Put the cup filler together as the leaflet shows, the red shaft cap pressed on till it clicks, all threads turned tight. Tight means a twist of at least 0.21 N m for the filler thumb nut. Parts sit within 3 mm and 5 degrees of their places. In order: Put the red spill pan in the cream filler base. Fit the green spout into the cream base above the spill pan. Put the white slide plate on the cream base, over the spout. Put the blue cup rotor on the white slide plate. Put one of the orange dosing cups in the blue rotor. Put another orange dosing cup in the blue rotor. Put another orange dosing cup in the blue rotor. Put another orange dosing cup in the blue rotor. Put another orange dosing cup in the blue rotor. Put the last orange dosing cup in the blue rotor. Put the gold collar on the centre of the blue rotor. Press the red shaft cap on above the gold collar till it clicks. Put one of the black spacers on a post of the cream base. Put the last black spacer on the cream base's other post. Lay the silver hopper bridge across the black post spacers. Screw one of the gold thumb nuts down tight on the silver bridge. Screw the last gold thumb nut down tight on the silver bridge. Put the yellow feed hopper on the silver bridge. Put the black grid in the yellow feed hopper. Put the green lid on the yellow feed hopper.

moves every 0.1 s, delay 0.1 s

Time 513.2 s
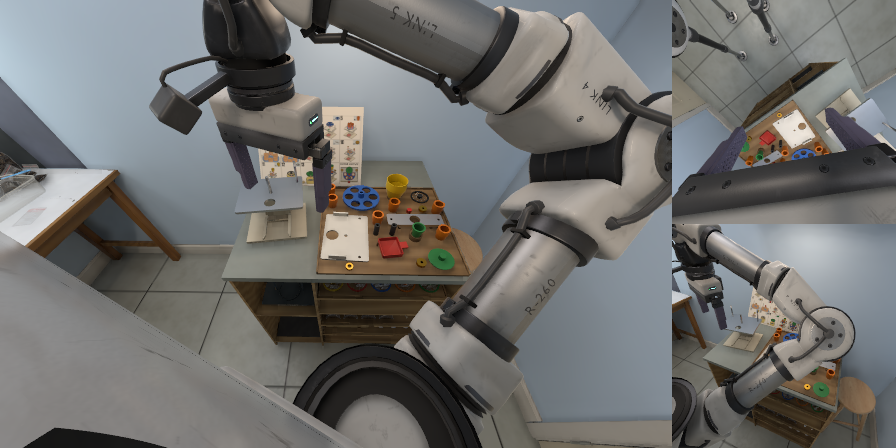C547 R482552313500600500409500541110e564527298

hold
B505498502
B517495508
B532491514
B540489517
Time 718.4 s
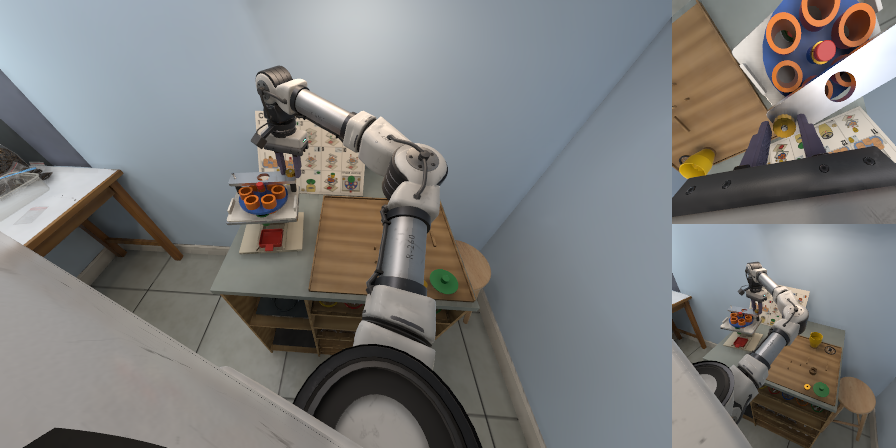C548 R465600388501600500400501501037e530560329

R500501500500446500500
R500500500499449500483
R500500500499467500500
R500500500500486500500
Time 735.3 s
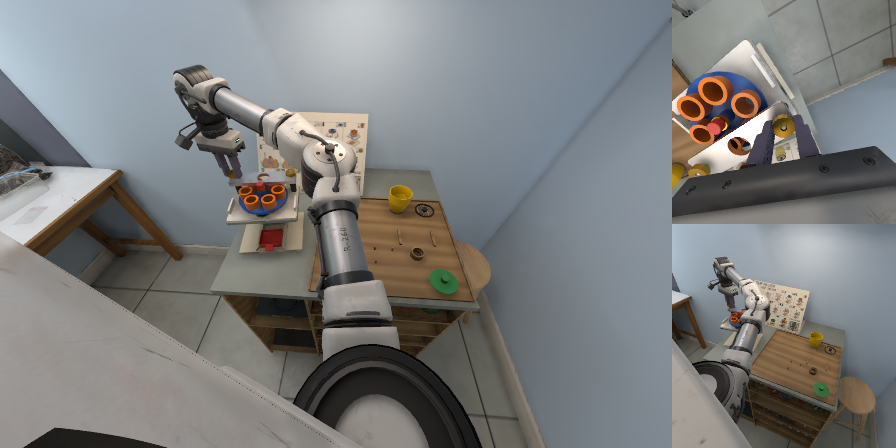C548 R424599385502600501412501547027e493558332

R500501500501555500500
R500501500501555500500
R499501500501556501500
R499501500501556501500
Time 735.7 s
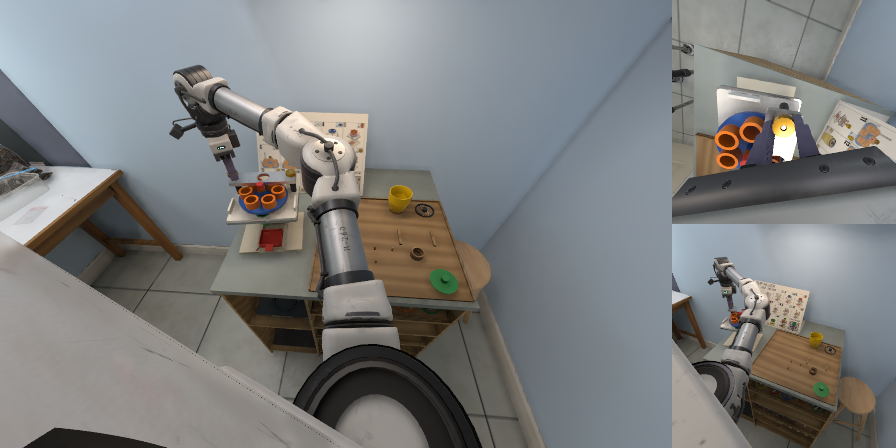C548 R424599385502600500483500599027e494557332

R499501500501555501500
R499501501501555501500e501502501
R499501501501555500500
R499501501501556500500
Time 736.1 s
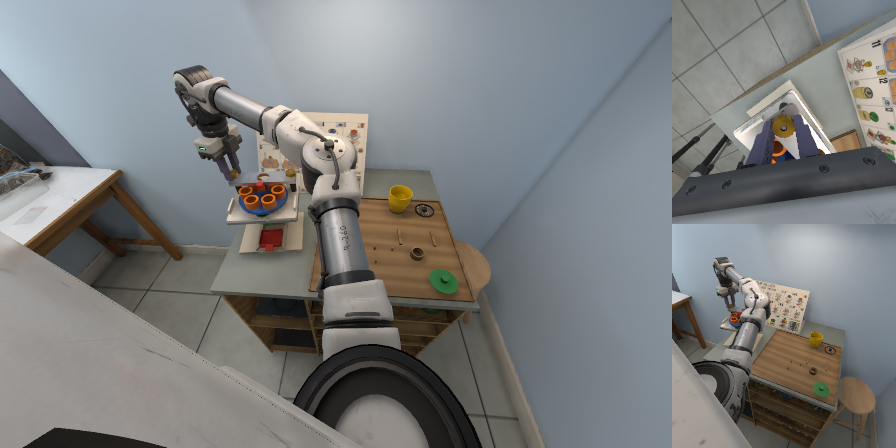C548 R424600385502600500552499586027e494557332

R499501501501556501500
R500501501501555500500
R500501501501555500500
R500501502501556500500
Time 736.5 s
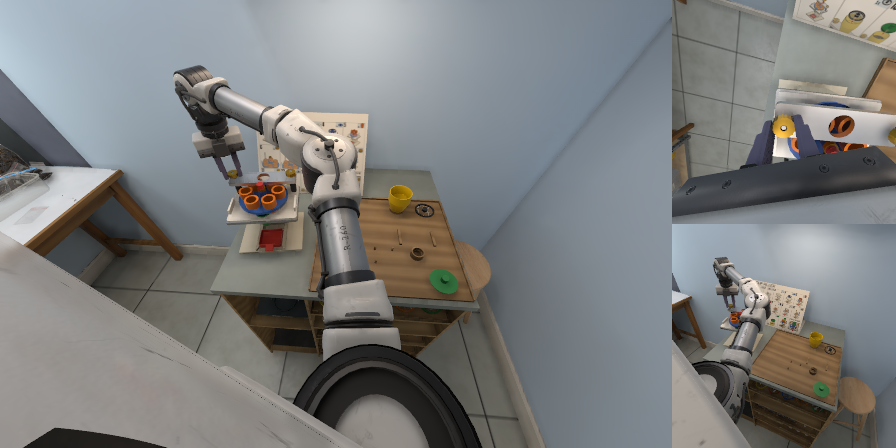C548 R424600385501600500599499511027e494556332

R500501502501556500500
R500501502501555500500
R500501501501555500500
R501501501501556500500
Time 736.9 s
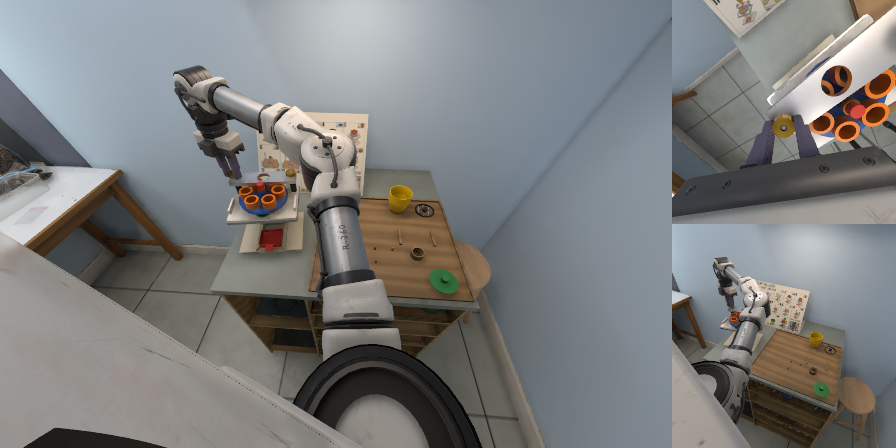C548 R423600385502600501576499435027e494554331

R501501501500556500500
R501501501500555500500
R501501501501555500500
R501502501501552500510
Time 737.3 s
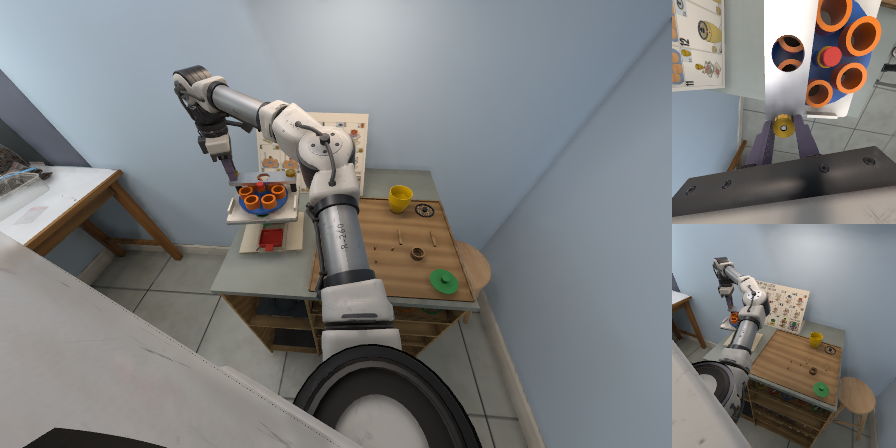C548 R423600385502600500515500401027e493553331

R501502501501534500500
R501502500500514500500
hold
hold
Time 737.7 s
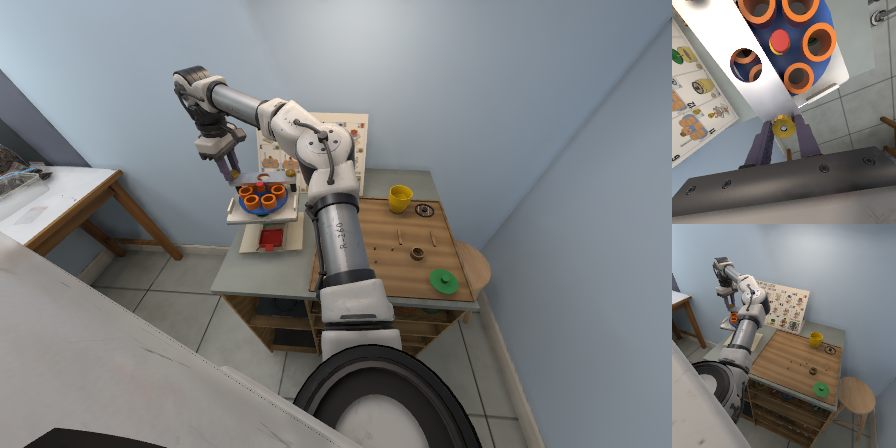C548 R424600385502600500474501403037e494552330

R500499500501500500500
hold
hold
hold
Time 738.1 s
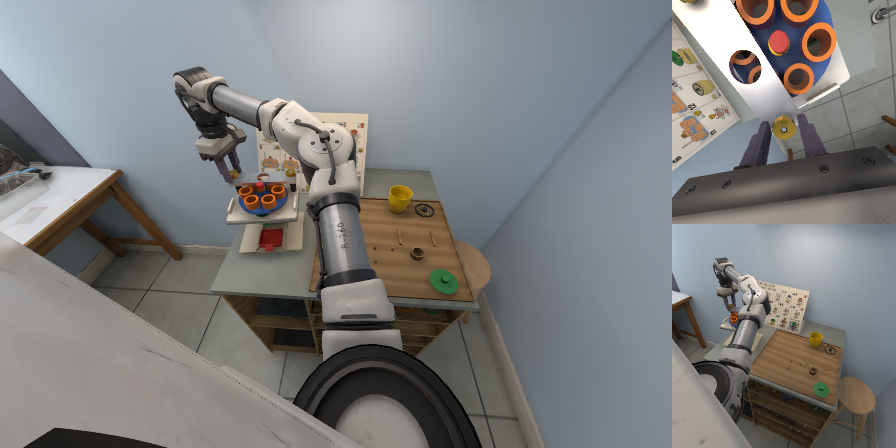C548 R424600385502600501474501403037e494552330

R500500500500478500500
R500500500500455500500
R500500500499446500500
R500500500499446499500
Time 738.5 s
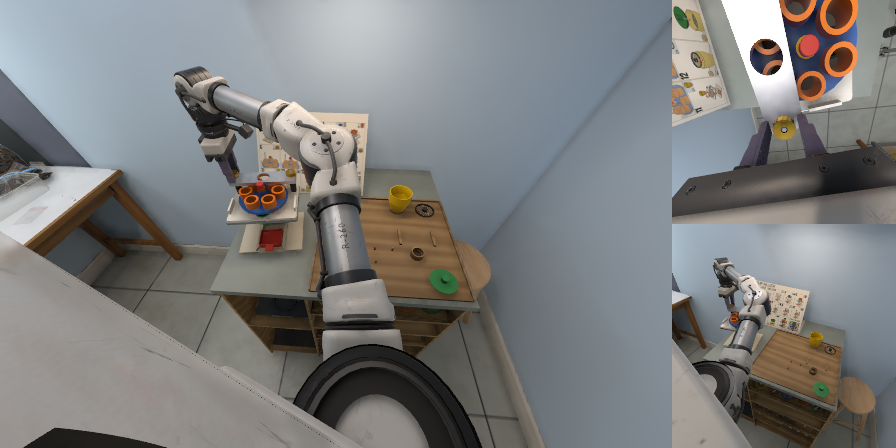C548 R424600385501600501525500403037e494553331

R499500500500445500500
R500500500500445500500
R501500500500445500500
R500500500500446500500
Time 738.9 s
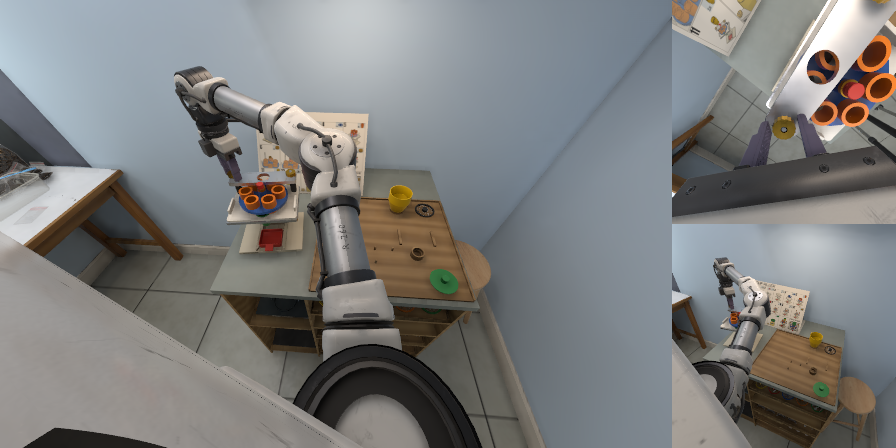C548 R424600385501600500587499451037e494555331

R500500500500446500500
R500500500500445500500
R500500500500445500500
R500500500500445499500
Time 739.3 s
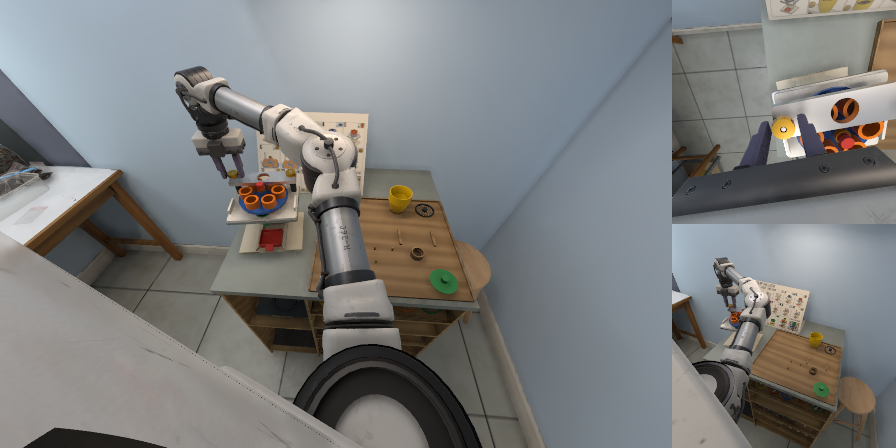C548 R424600385501600500596499529037e494556332

R500500500500446499500
R499500500500446500500
R500500501500445500500
R500500501500445500500
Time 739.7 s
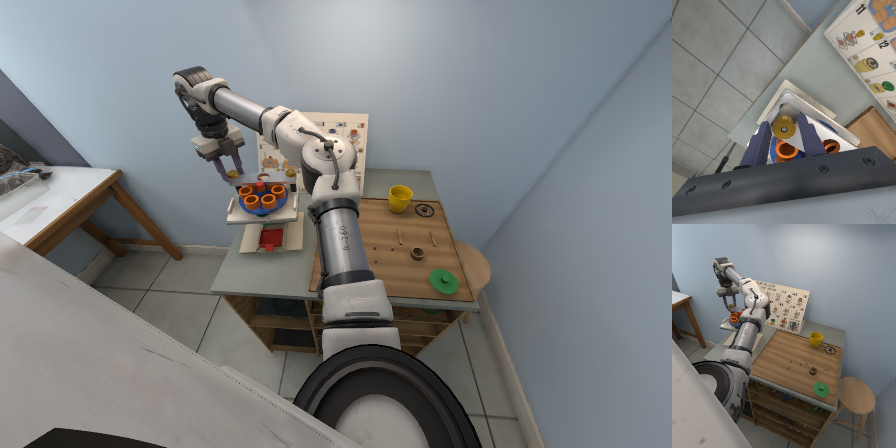C548 R424600385502600501536499593037e494557332

R500500500500446500500
R500500500500446500500
R500500500500445500500
R500500500500445499500
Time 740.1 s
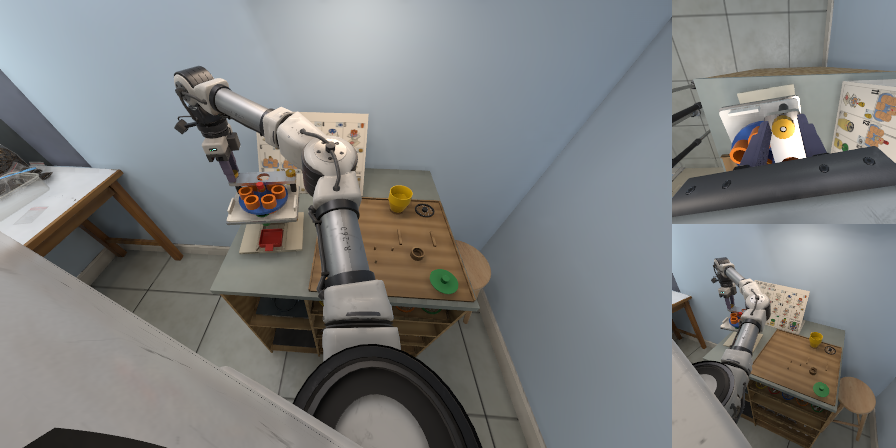C548 R424600385501600501458500591037e494558332

R500500500500445499500
R500500500499445500500
R500500500499446500500
R500500500500446500500
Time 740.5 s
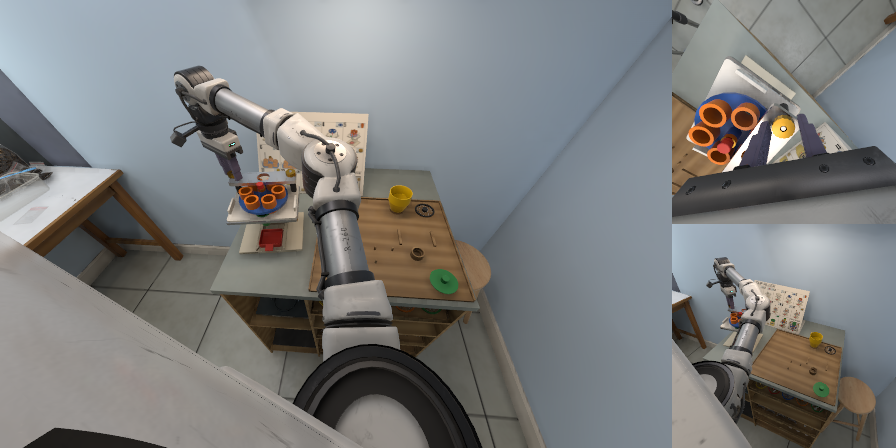C548 R424600385501600500405501533037e494559332

R500500500500445499500
R500500500500445499500
R500500500500446500500
R500500500500449500483
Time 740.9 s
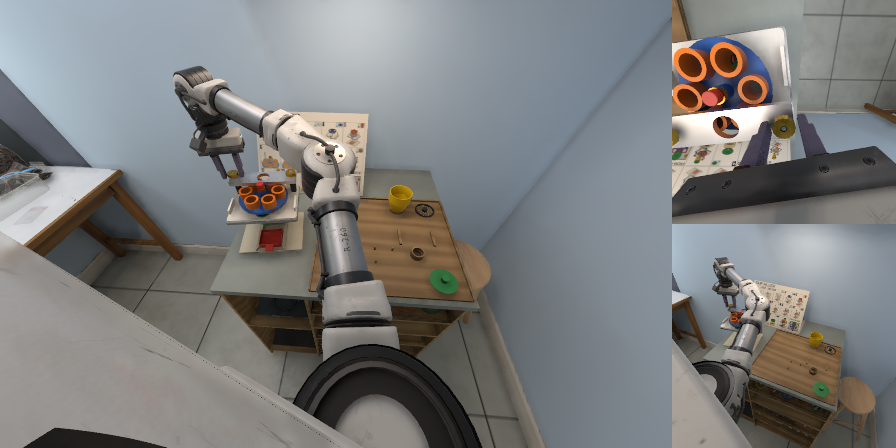C548 R423600385502600501407502463037e494559332

R500500500500467500500
R500500500500486500500
hold
hold
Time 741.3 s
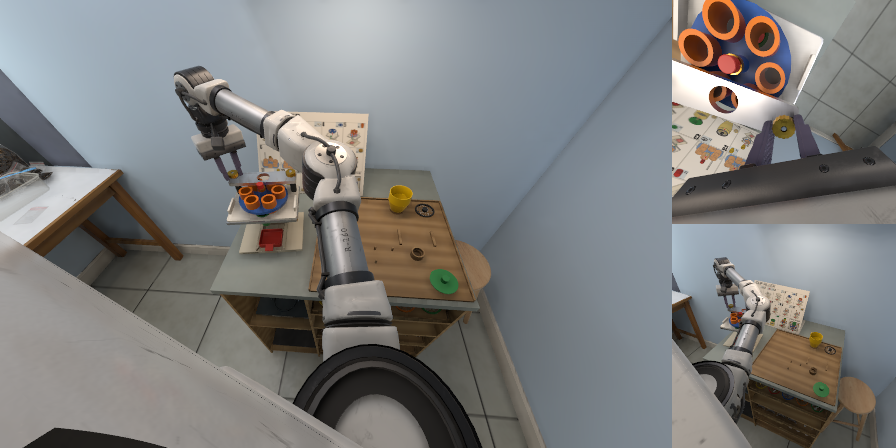C548 R423600385501600501422501437028e494560332

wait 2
R500500500500522500490
R500500500500545500500
R500500500500554500500
R500500500500554500500
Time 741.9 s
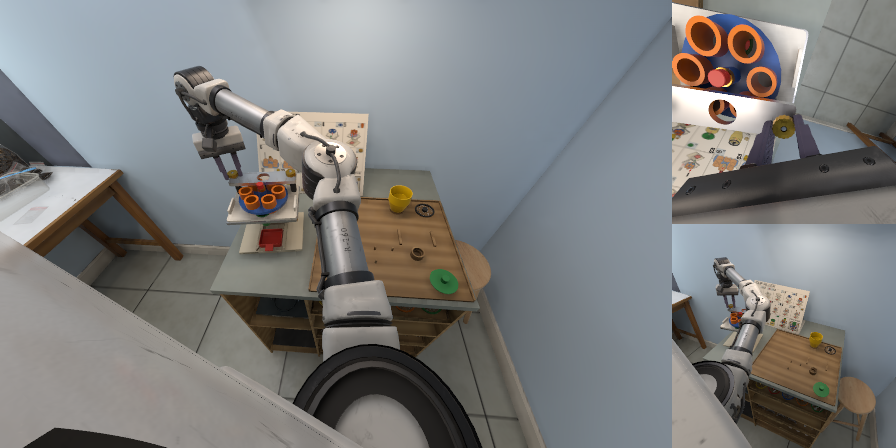C548 R424600385502600501401502484028e494559332

R500500500500555500500
R500500500501555500500
R500500500501555501500
R500500500500555501500e501502501
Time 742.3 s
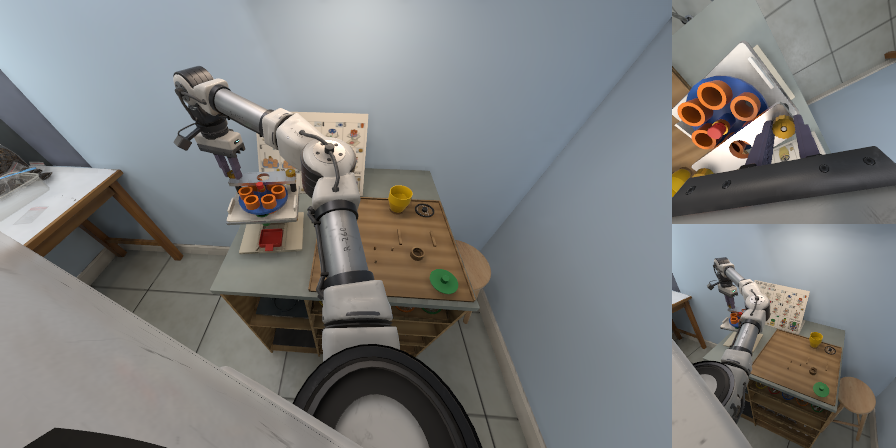C548 R424600385502600501420501560028e494558332

R500500500500554501500
R500500500501554500500
R500500500501555500500
R500500500501555501500
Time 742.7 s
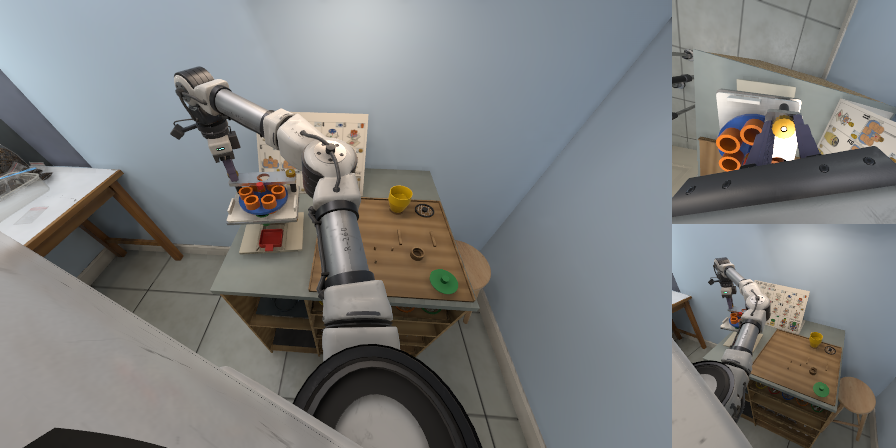C548 R424600385502600500488500599028e494558332

R500500501501555501500
R500500501500555500500
R500500501500555500500
R500500501501554500500
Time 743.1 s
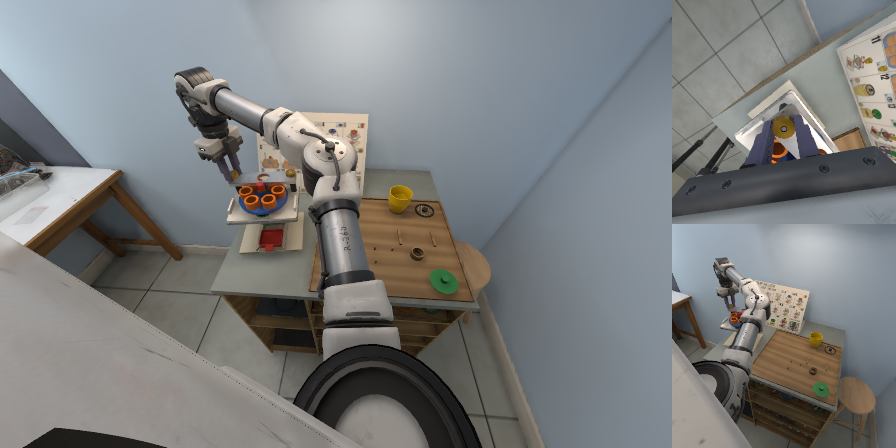C548 R424600385502600500555499583028e494557332

R500500501501554500500
R500500501501555500500
R500500501501555500500
R500500501501555500500
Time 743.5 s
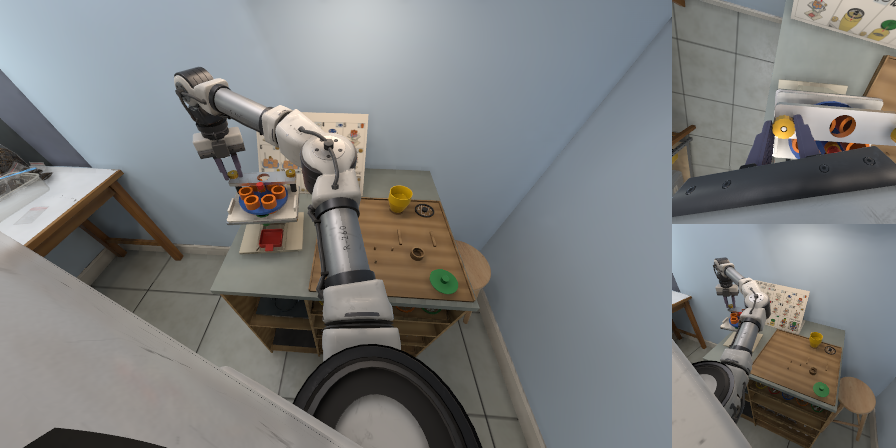C548 R424600385502600500598498518028e494556332

R500500501501555500500
R500500501500555500500
R500500501500555501500
R500500501501554500500
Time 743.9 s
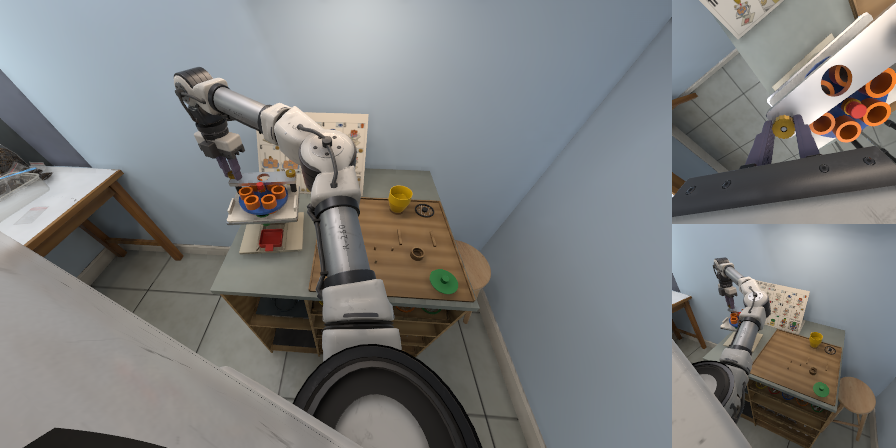C548 R424600385502600500581499442028e494554331

R501500501501554500500
R500500501501555500500e500501500
R501500501500555500500
R500500501501551501510
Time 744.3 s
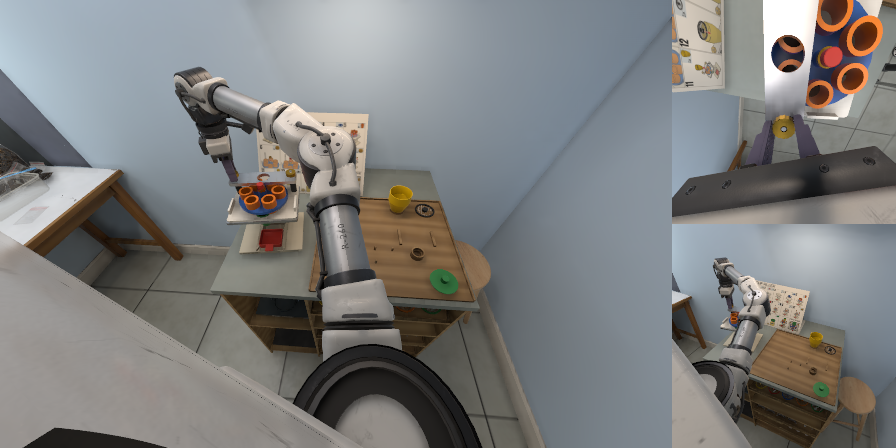C548 R424600385502600500515500401028e494554331

R501500500501534500500
R501500500500514500500
R501500500500503500500
R500500500
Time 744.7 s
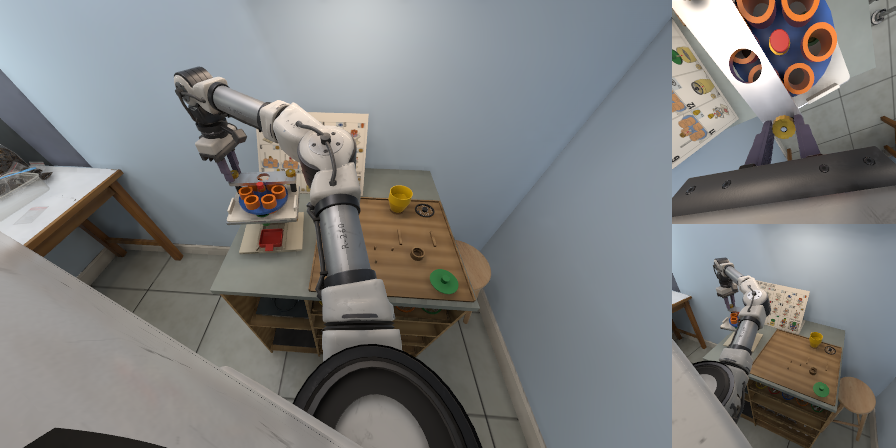C548 R424600385501600501474501403038e494553331

hold
hold
hold
hold
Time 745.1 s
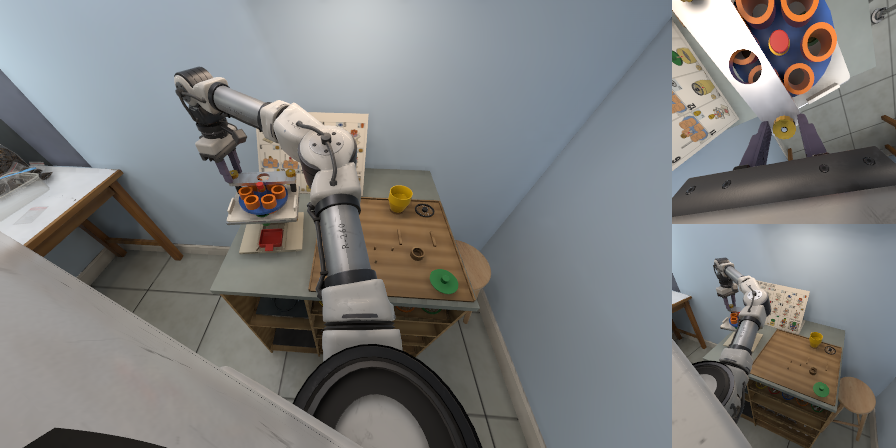C548 R424600385501600501474501403038e494553331

R500500500500478500500
R500500500500455500500
R500500500500446499500
R500501500500446499500
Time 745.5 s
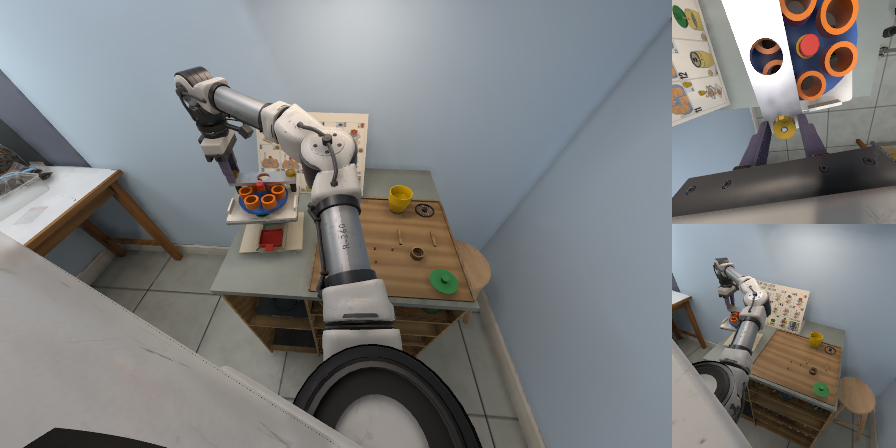C548 R424600385502600501535500406038e494554331

R500501500500445500500
R500500500500445500500
R500499500500446500500
R500500500500446499500
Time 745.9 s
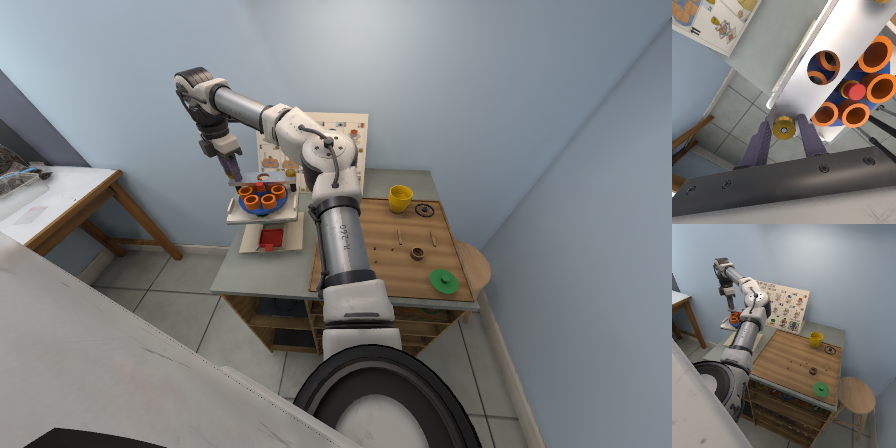C548 R424600385501600501587499451038e494555331

R500500500500445499500
R500500500500445500500
R500500500500445500500
R500500500500446500500
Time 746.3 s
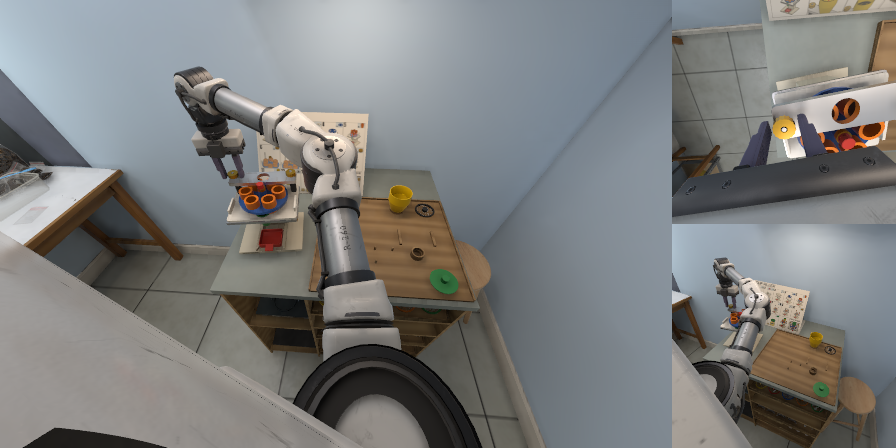C548 R424600385501600501592498539038e494557332

R500500500500446499500
R500500500500445499500
R500500500500445500500
R500500500499445500500
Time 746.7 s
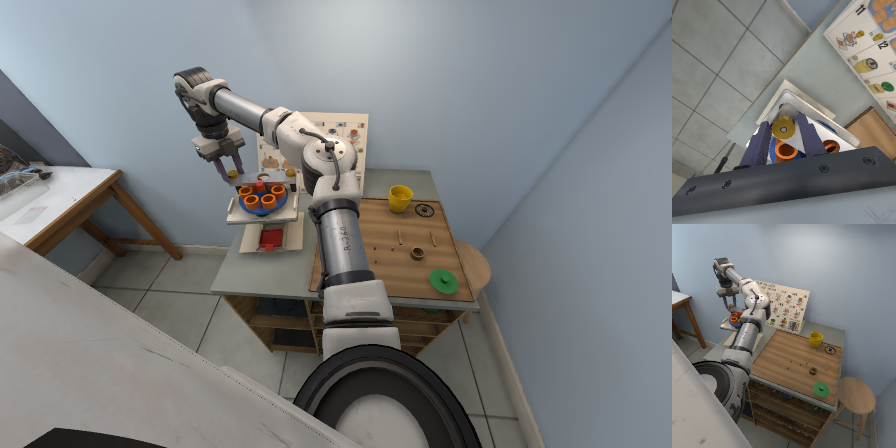C548 R424600385501600501536499593038e494558332

R500500500500446500500
R499500500500446500500
R500500501500445499500
R500500500500445499500
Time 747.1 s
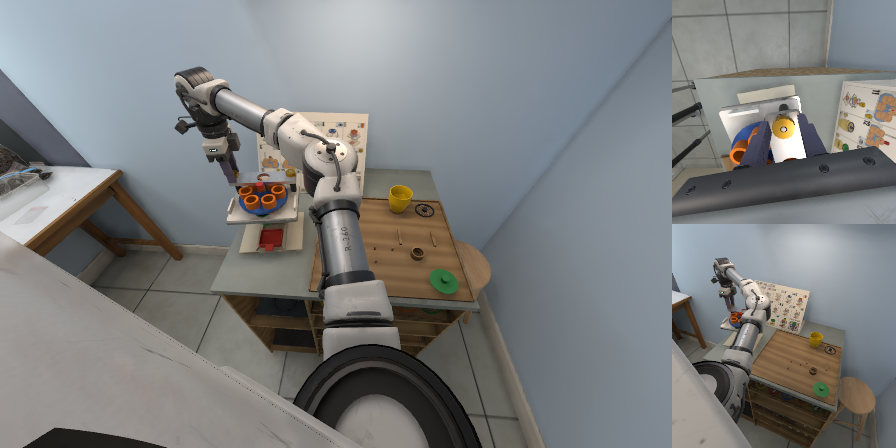C548 R423600385502600501457500591038e494558332

R500500500500446500500
R501500500500446500500
R501500500500445499500
R500500500500445499500
